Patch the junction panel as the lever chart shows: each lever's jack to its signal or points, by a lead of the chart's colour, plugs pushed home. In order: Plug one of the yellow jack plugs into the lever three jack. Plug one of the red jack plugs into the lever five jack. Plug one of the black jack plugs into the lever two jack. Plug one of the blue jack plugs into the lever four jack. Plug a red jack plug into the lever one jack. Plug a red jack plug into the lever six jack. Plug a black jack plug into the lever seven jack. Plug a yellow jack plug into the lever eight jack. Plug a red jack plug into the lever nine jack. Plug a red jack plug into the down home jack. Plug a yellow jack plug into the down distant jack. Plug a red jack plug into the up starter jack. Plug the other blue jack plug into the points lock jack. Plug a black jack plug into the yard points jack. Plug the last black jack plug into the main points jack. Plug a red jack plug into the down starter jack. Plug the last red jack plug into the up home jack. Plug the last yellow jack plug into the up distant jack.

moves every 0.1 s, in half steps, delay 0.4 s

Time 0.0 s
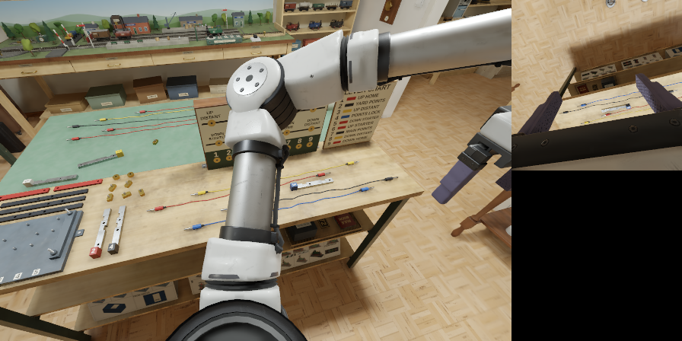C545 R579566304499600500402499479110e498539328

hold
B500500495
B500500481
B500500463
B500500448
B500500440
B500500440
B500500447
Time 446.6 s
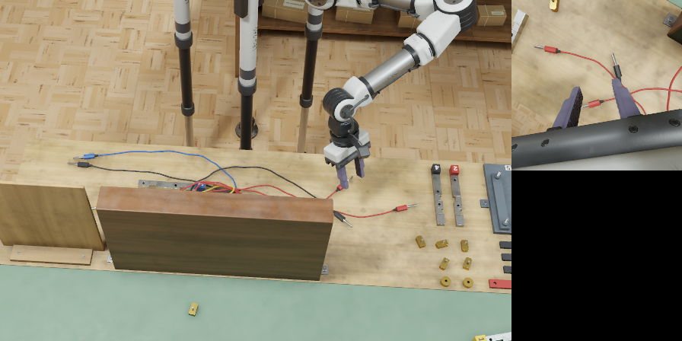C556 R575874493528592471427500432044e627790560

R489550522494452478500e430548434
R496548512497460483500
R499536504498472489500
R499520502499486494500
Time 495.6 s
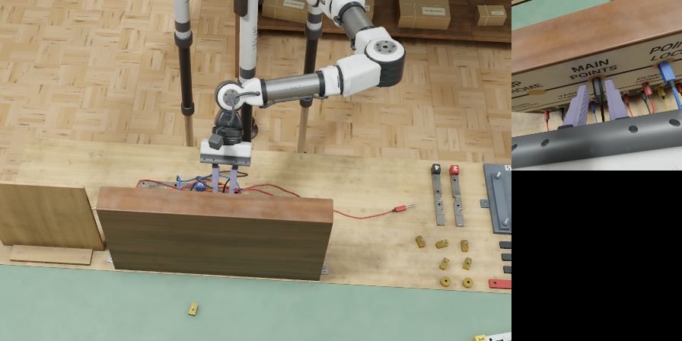C556 R495841457496571429400500506025e584797524

R622556520503438500500
R622558520501438498500
R622558520501438498500e529498514
R622558520500438500500e524492515
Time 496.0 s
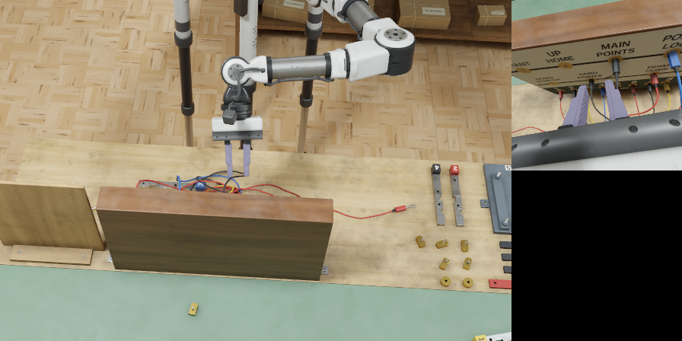C556 R506835469509570429401500487025e589792527

R621556521500438500500e524482518
R621558521503438500518e525492516
R621556521503438500500e521488515
R621556521501438498500e524500515
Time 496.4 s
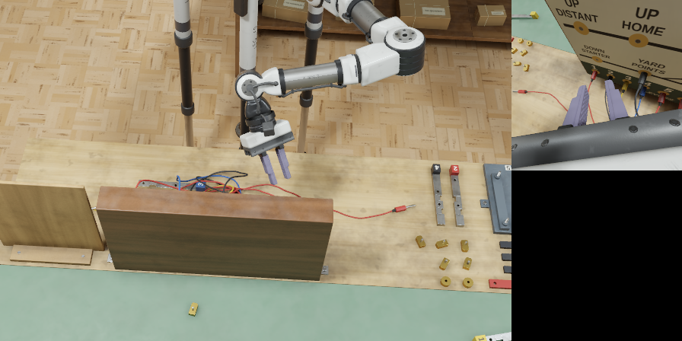C556 R532847473538571440416500446025e596793530

R618554522500440500500e531516515
R618556522502440501500e527510514
R618556522500440500500e525512513
R613560521500442500500e529528514
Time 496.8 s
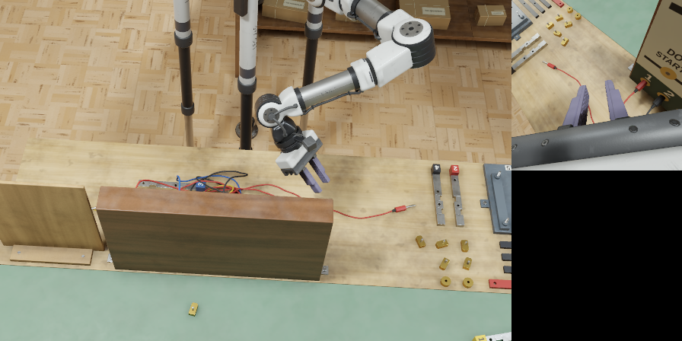C556 R557858478560571463448500415029e601791534

R609570520502446501500e533552512
R597576516500456500500e531554512
R579578513500468500500
R555566510500480500500
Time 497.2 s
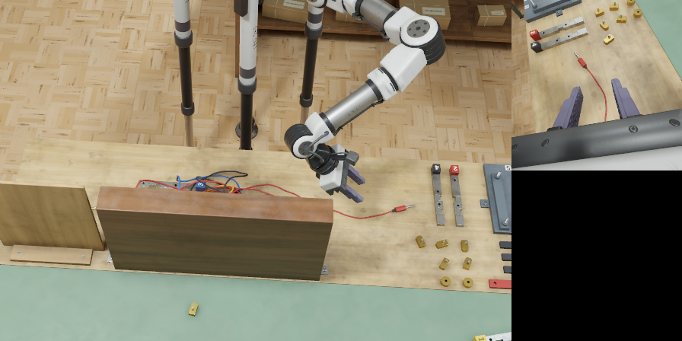C556 R583870483570571492490500401043e607793537

R535546506500488500500
R518526503500494500500
hold
R500502500
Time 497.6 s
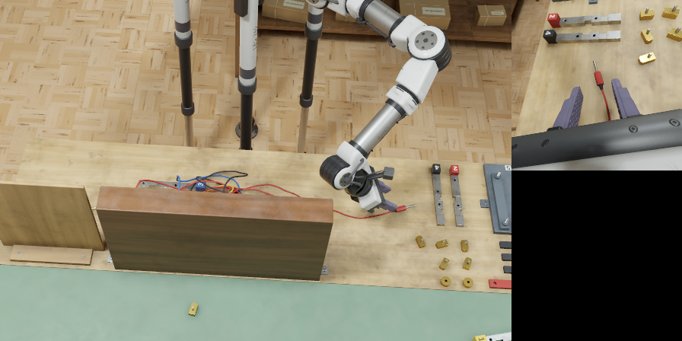C556 R603886487569571516523500403043e613804539

hold
hold
hold
hold
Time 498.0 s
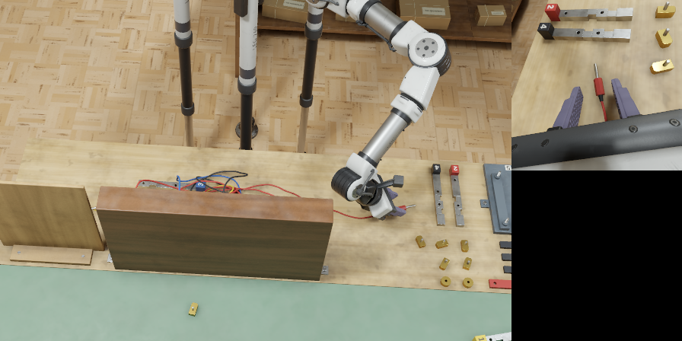C556 R608892488567571521529500404043e614808540

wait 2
R500502500500498500479
R503504500
R506508499
R507508500
R509508501498498499500
R507508500
R504510501
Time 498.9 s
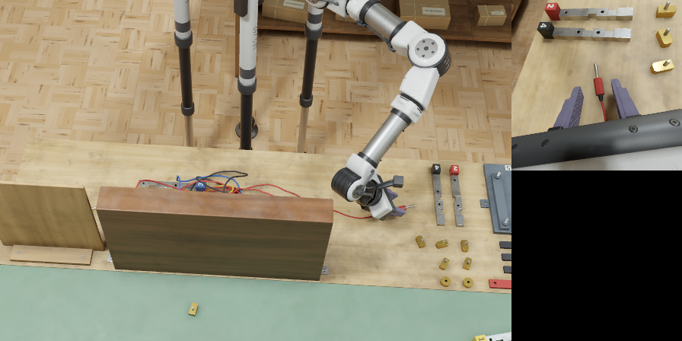C556 R608893487567571521529500404035e614808540

R502510501
R502512501
R500512500
R500512500
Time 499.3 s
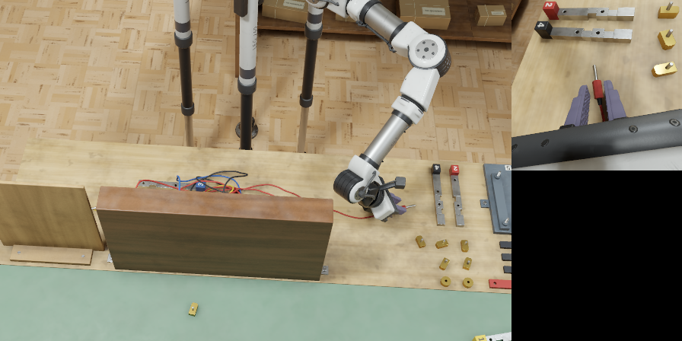C556 R610894488568571521530499405022e615809540

R498512499
R500512500
R500500500
hold
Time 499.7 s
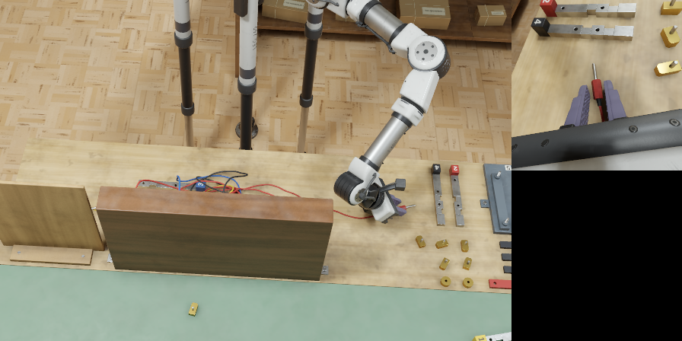C556 R610897488568571521530499405022e615811540

hold
hold
hold
hold
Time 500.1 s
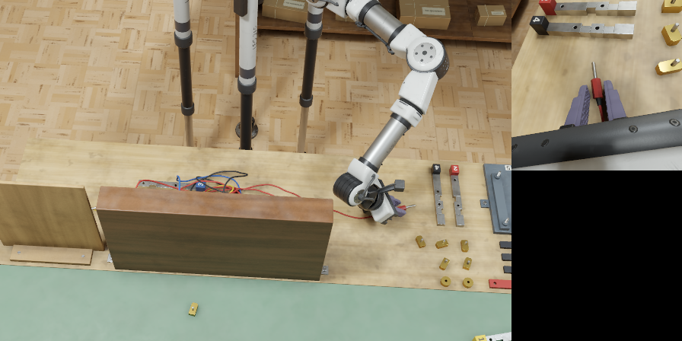C556 R610897488568570521530499405022e614811540

R500500500500500500477
hold
hold
hold
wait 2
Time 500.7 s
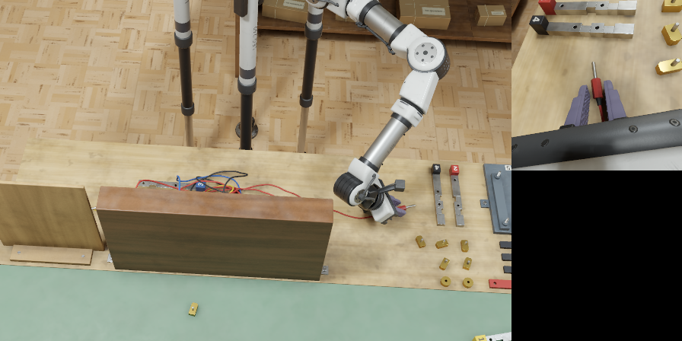C556 R610897488568571521530499405022e614811540

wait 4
R500482500
R498462499
R491432499500504500500
R481412496501512498500
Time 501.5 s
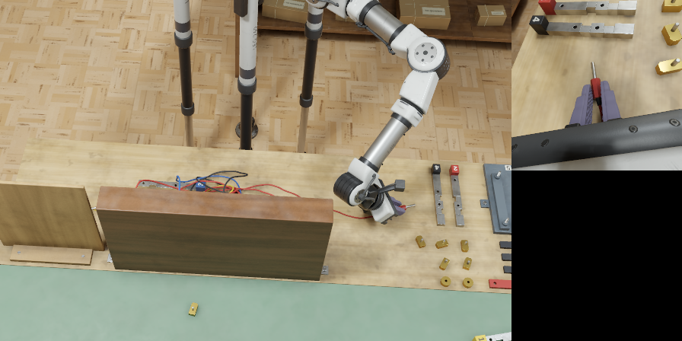C556 R610897488568571521530499405013e614811540

R460416493501528498500
R440434491500544500500
R429448488500550500500
R426454486500550500500
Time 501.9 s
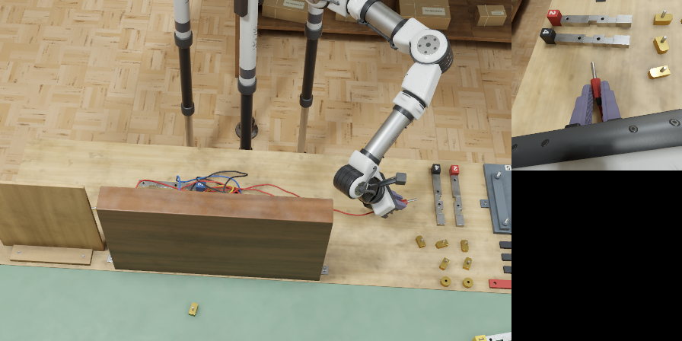C556 R609890488568571520529499404013e615806541

R428460487500550500500
R428464487500550500500
R428468487500550500500
R426472486500550500500
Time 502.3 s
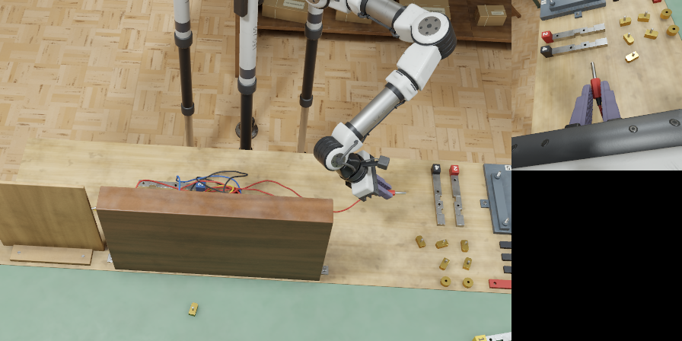C556 R596873485571570498497499400013e614794542

R428476487500550500500e493482502
R428480487500550500500e506506502
R428482487500552500500e512512504
R428486487500552500500e509516501
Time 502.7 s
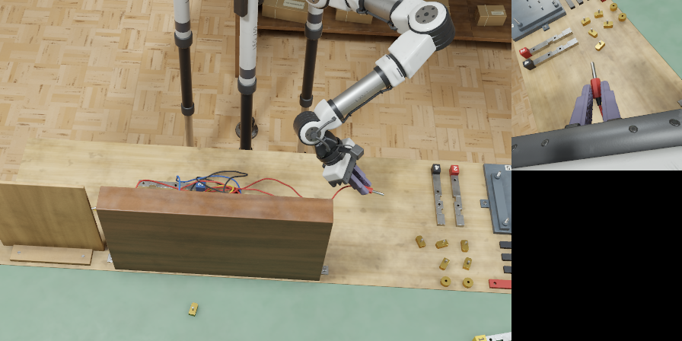C556 R583867483567570475466500406013e611787542

R428486487500550500500e512522501
R428488487500550500500e510516503
R428486487500550500500e505500504
R428488487499550502500e504492505
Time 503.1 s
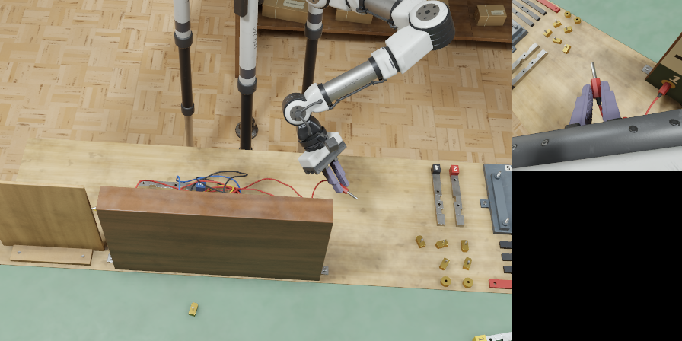C556 R565862479551570450430500429013e611786543

R435496480499550502500
R446508473500550500500
R465524460500546500500
R484538454500540500500
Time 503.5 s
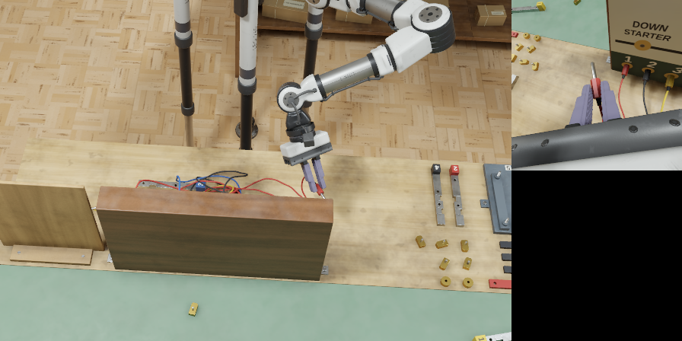C556 R550859476530571436409501459013e612788543

R497534460499528502500
R502524474499518502500
R502510487
R501504496
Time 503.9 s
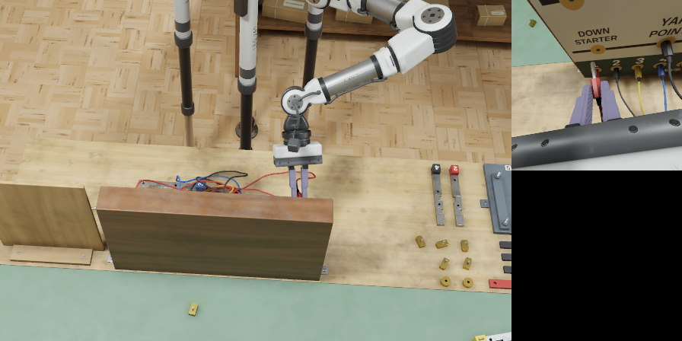C556 R540862470506571430400501492013e614790544

hold
hold
R503504492
R503506485502500501500
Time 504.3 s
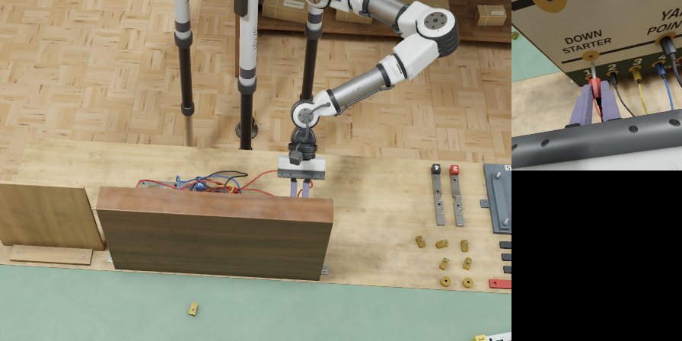C556 R540866465498570429400500504013e616794545

R502504484e494496495
R499500487
R499498487
R500500490
R500502490
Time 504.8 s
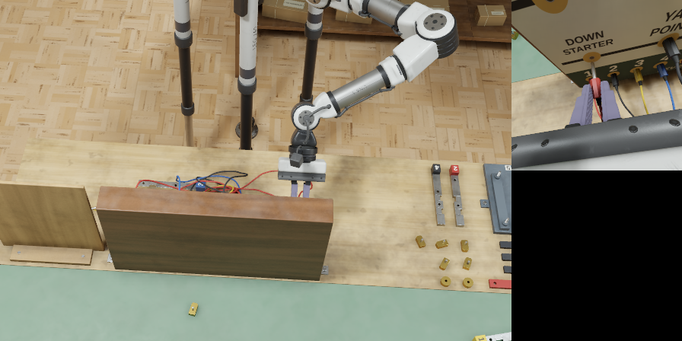C556 R540867464498570429400500503013e616795544

R501502491
hold
hold
hold
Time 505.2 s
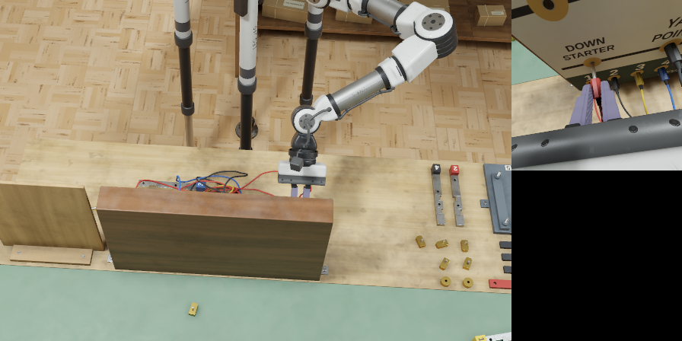C556 R540867461497571429400500504013e615794543

R501500491
R500498483
R500498476
R500498470
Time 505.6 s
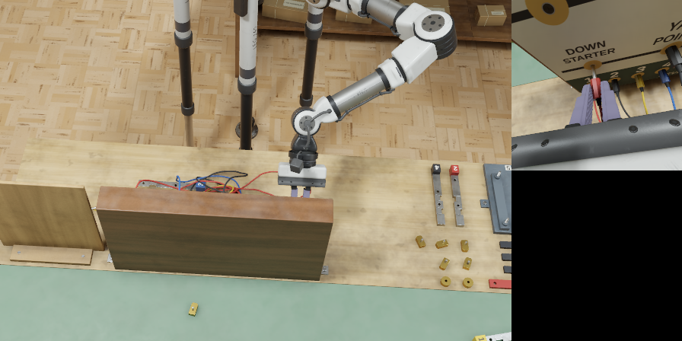C556 R540867460497571429400500504013e615794543

R499500467498500499500
R500500466
R500500466
R501500471
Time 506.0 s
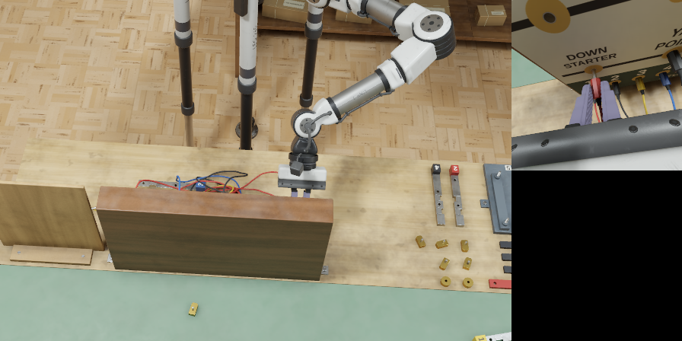C556 R540867458497571430400500504014e614794542

hold
hold
R503500492
R502500501
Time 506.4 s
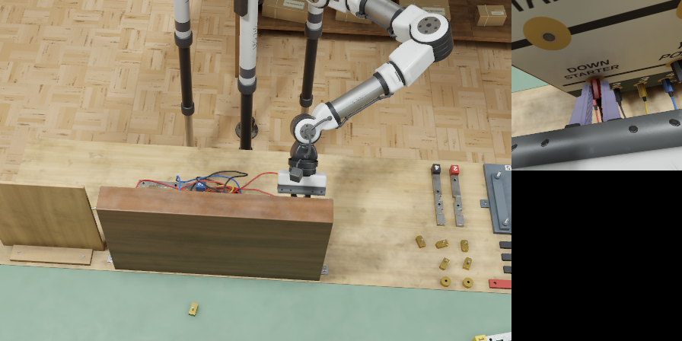C556 R540866454497572431400500504013e612794541

R503500502
R500500503
hold
hold
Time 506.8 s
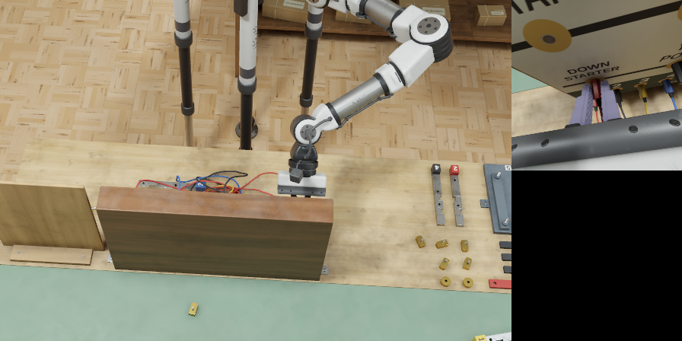C556 R540867454497572431400500504013e612795541

R500500500500500500500
hold
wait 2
R500500500
hold
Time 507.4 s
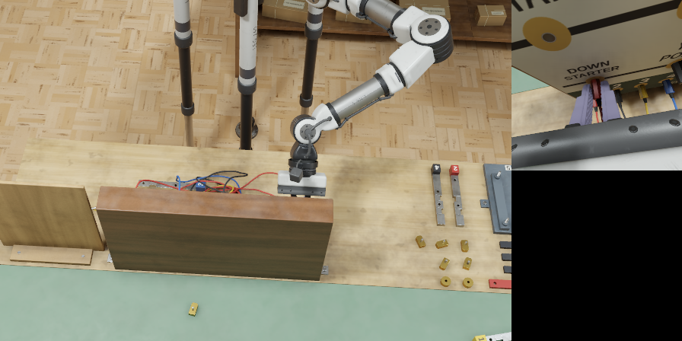C556 R540867454497571430400500504013e613795541

hold
hold
R500500500500500500512
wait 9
R500498503
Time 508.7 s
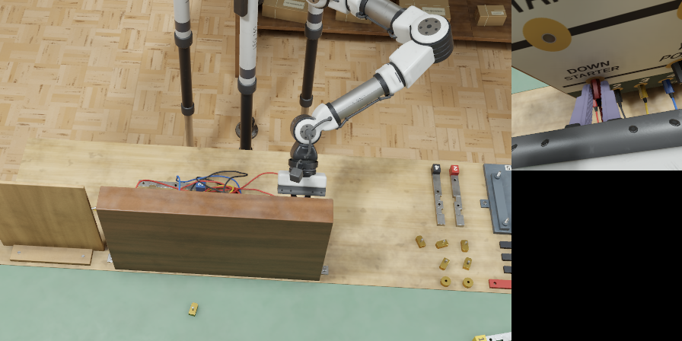C556 R540867454497571430400500504013e613795541

R502486514
R500468530
R491444550498504499500
R470430562498510499500e516468526
R431438554500522500500e501488506
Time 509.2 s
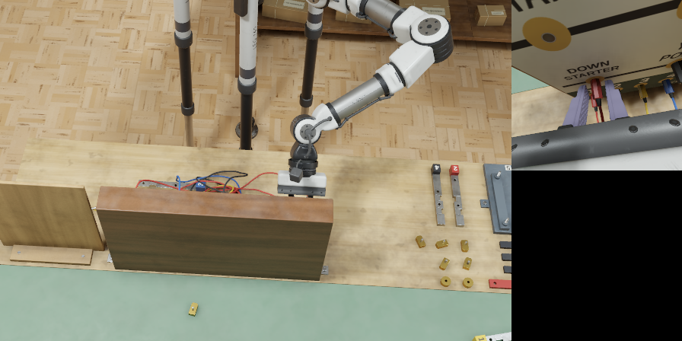C556 R540867454497571430400500504025e613795541

R391454537500532500500e478498479
R371464524500538500500e456494463
R366468524500540500500e447490461
R369468523500540500500e444490462
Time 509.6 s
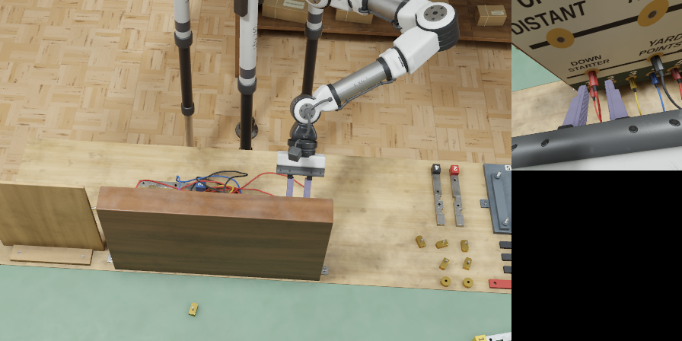C556 R537856464495571429400500507025e616789546

R369470523500540500500e439492461
R369470523500540500500e434492462
R368470525499540502500e432496465
R369470523500540503500
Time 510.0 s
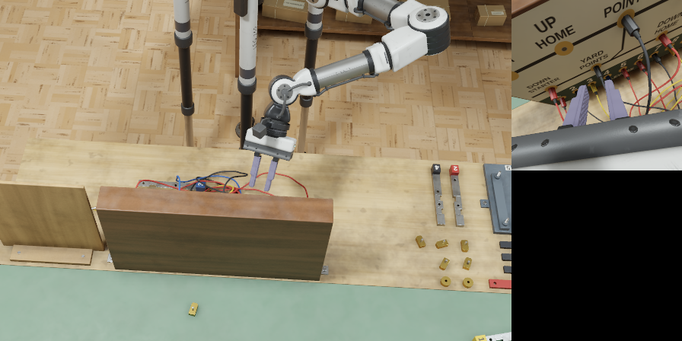C556 R512848470477571433405500532025e608788540

R369472523502540501500
R369480523500540500500
R369494523499538502518
R377522522499536502500
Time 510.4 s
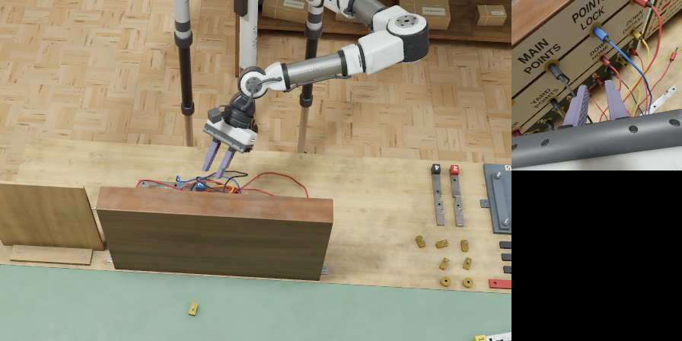C556 R488842474462571441417501555025e594786532

R390552519500534500500
R416588513500526500500
R440612511499518502500
R458624507499512502500
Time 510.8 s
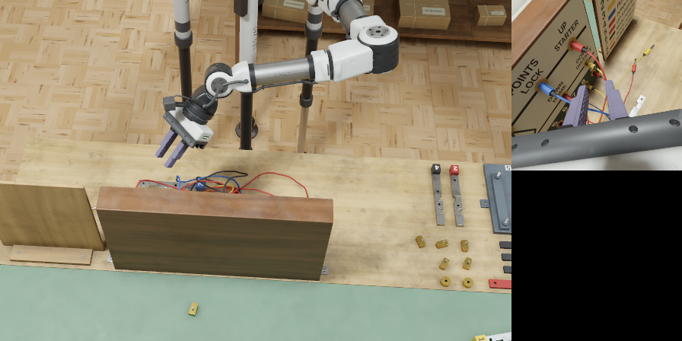C556 R456837479444571457439500579025e576789524

R461626506500512500500e461572492
R457624508500512500500e454568496
R449618509500514500500
R446604510500514500500
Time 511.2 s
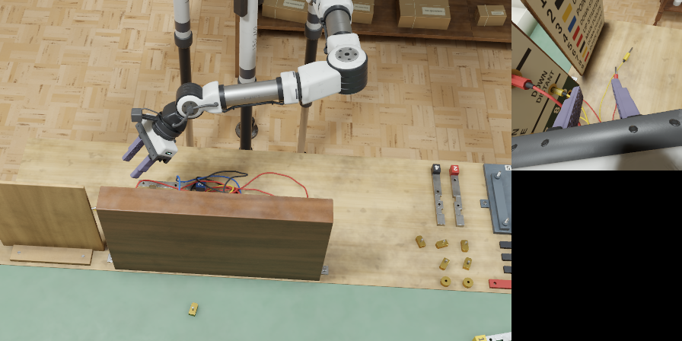C556 R438850482437571468454500589043e561801519

R449582509500512500500
R461556509500508500500
R476534505500504500500
R490514500500502500500
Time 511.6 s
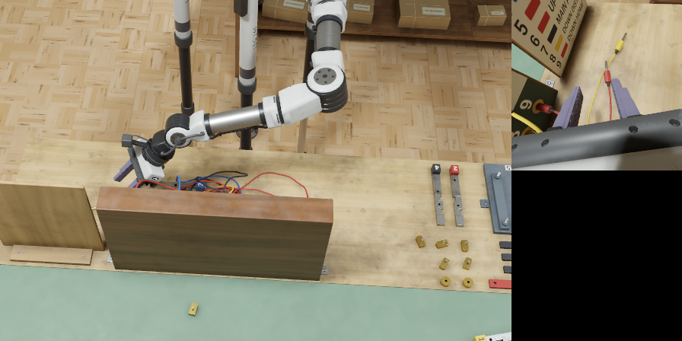C556 R427879484434571475465500594043e551816518

hold
hold
hold
hold
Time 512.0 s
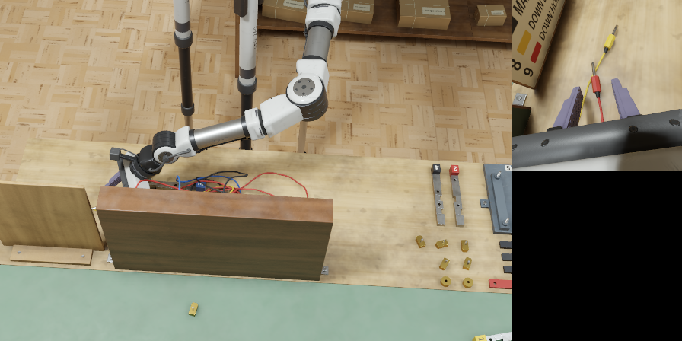C556 R418891486432571479471500596043e542825520

R501502498500500500479
R497504498
R495506496
R494506495
R494506495500498500500
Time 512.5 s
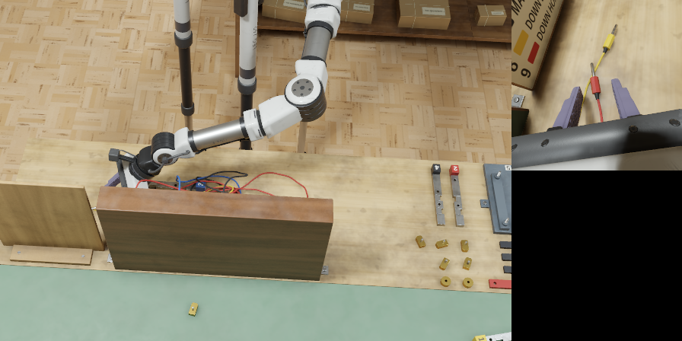C556 R418892486432571480471500596043e541826520

R494506495
R494506495
R494506495
R494508495
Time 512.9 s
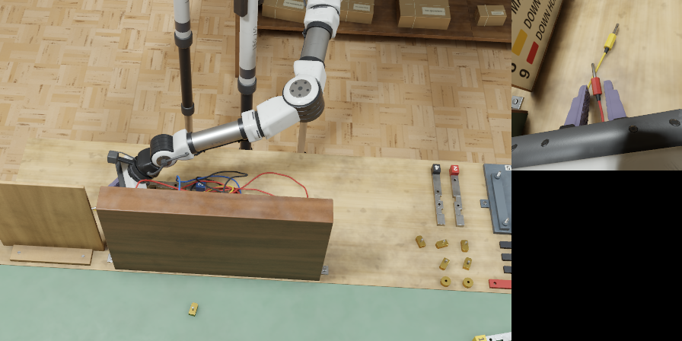C556 R417893485432571480471500596022e540827520

R497510498
R500510500
R500512500
R500512500
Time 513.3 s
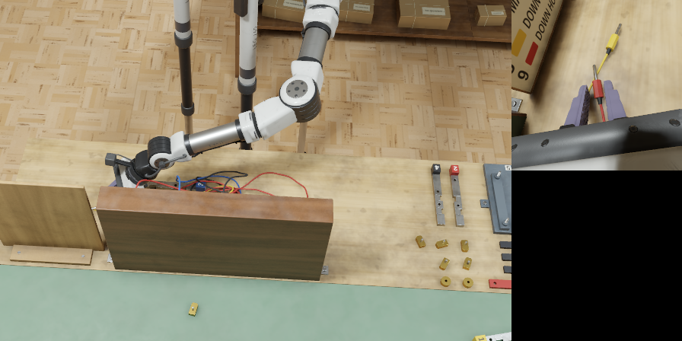C556 R416894484432571479471500596022e538828521

R500512500
R500512500
R500500500
hold
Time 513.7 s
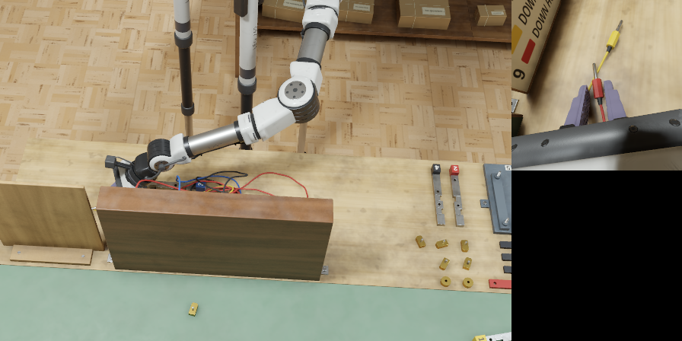C556 R415897484432571479471500596022e537829521

hold
hold
hold
hold
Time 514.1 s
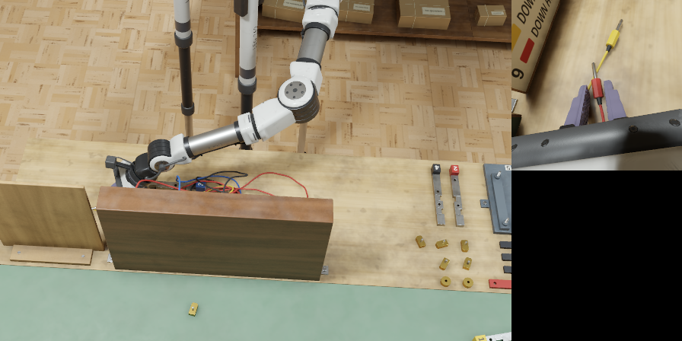C556 R415897484432571479471500596022e537829521

R500500500500500500477
hold
hold
hold
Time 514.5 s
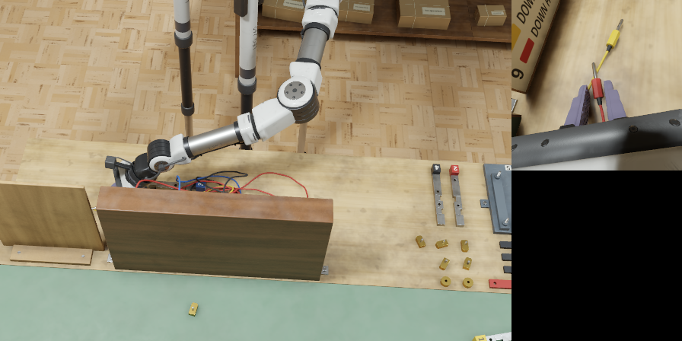C556 R415897484432571479471500596022e537829521

hold
hold
R500500500
hold
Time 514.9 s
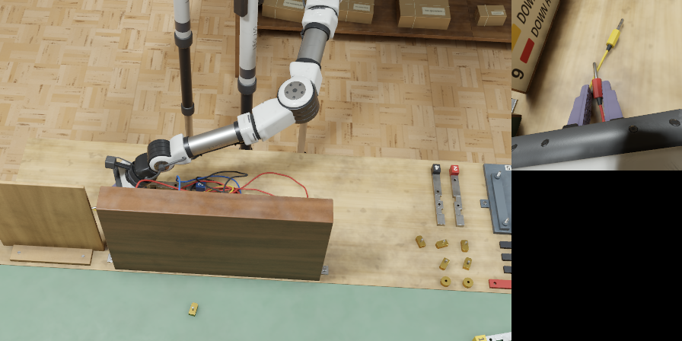C556 R415897484432571479471500596014e537829521

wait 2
R500484500
R500464500
R504430498500498500500
R510404500
R521390498500494500500
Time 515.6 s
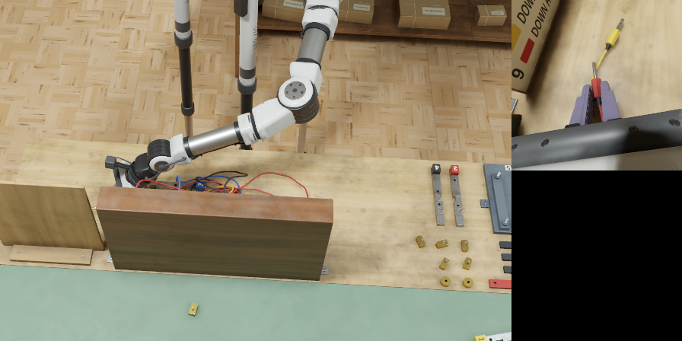C556 R415897484432571479471500596013e537829521

R534388498500490500500
R542388496500488500500
R545390496500486500500
R547392497500486500500e546424504
